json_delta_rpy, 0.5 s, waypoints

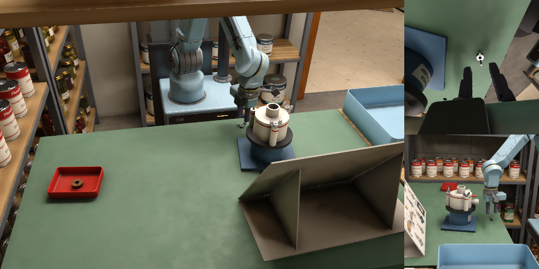R 462 141 52, 0 -1 -100, -95 -32 0, 30. Base. Camera 1390 -173 721, -78 14 -61, 17 98 1

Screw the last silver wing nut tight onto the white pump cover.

{"arm": {"position": {"x": -8.1, "y": -5.0, "z": -36.3}, "rotation": {"roll": 0.1, "pitch": 0.2, "yaw": -1.5}}}
